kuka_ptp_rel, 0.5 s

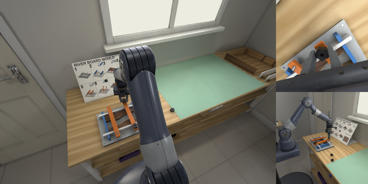R joints 4 48 76 0 55 -161, 570 -33 875, 0 0 -100, -38 -92 0, 31. Torso joints 496. Base. Camera 15 119 1524, 64 -30 -71, -42 -91 0

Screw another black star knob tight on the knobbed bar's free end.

PTP_REL {A1 0.10, A2 1.30, A3 0.27, A4 -0.02, A5 -1.55, A6 0.66}
GRIP(0.0)
